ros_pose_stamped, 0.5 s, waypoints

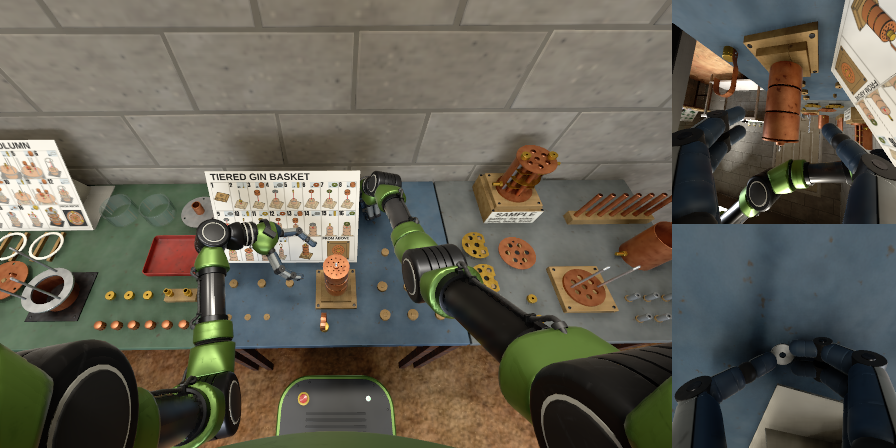R 706 -105 0, 1 0 -100, -90 -43 0, 12, tips 0 -16 129, 12 14 131, -12 14 131. L 451 85 150, -29 -81 -51, 94 -33 -1, 85, tips 0 52 146, 12 -50 147, -12 -50 147. Base. Head 0 58. Camera 103 1 887, 53 0 -85, 0 -100 0
right_pose: {position: {x: 0.7065, y: -0.1049, z: 0.0003}, orientation: {x: -0.847, y: 0.532, z: -0.003, w: 0.001}}
right_gripper: {position: 0.0123}
right_thumb: {thumb_x: 0.0000, thumb_y: -0.0158, thumb_z: 0.1289}
right_index: {index_x: 0.0115, index_y: 0.0136, index_z: 0.1306}
right_middle: {middle_x: -0.0115, middle_y: 0.0136, middle_z: 0.1308}
left_pose: {position: {x: 0.4505, y: 0.0854, z: 0.1503}, orientation: {x: 0.707, y: 0.502, z: -0.407, w: 0.285}}
left_gripper: {position: 0.0845}
left_thumb: {thumb_x: 0.0000, thumb_y: 0.0516, thumb_z: 0.1460}
left_index: {index_x: 0.0115, index_y: -0.0499, index_z: 0.1469}
left_middle: {middle_x: -0.0115, middle_y: -0.0501, middle_z: 0.1466}
base: {forward: 0.0000, left: 0.0000, turn_left: 0.000}
head: {pan: -0.001, tilt: 1.013}

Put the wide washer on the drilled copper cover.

right_pose: {position: {x: 0.7069, y: -0.1072, z: 0.0277}, orientation: {x: -0.850, y: 0.527, z: -0.001, w: 0.000}}
right_gripper: {position: 0.0000}
right_thumb: {thumb_x: 0.0000, thumb_y: -0.0125, thumb_z: 0.1271}
right_index: {index_x: 0.0115, index_y: 0.0096, index_z: 0.1290}
right_middle: {middle_x: -0.0115, middle_y: 0.0096, middle_z: 0.1297}
left_pose: {position: {x: 0.4505, y: 0.0854, z: 0.1505}, orientation: {x: 0.708, y: 0.503, z: -0.404, w: 0.288}}
left_gripper: {position: 0.0851}
left_thumb: {thumb_x: 0.0000, thumb_y: 0.0519, thumb_z: 0.1460}
left_index: {index_x: 0.0115, index_y: -0.0503, index_z: 0.1469}
left_middle: {middle_x: -0.0115, middle_y: -0.0505, middle_z: 0.1466}
base: {forward: 0.0003, left: -0.0002, turn_left: 0.000}
